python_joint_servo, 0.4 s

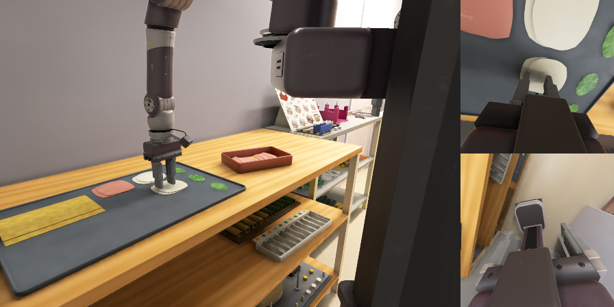R joints -11 15 35 120 0 10 10, 321 -138 1098, 0 0 -100, 0 -100 0, 94. L joints 53 70 17 85 5 8 -7, 289 489 888, 0 -2 -100, 78 -63 1, 32. Torso joints 928. Base. Camera -437 267 1195, 96 5 -29, 5 -100 2
right.servo_j([-0.185, 0.255, 0.609, 2.101, 0.006, 0.177, 0.179])
right.gripper.move(0.094)
left.servo_j([0.926, 1.227, 0.300, 1.490, 0.093, 0.132, -0.126])
left.gripper.move(0.032)
torso.move(0.928)
base.move(0.000, 0.000, 0.000)

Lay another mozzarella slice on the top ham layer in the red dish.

right.servo_j([-0.187, 0.255, 0.608, 2.102, 0.002, 0.177, 0.185])
left.servo_j([0.925, 1.242, 0.296, 1.478, 0.064, 0.129, -0.097])
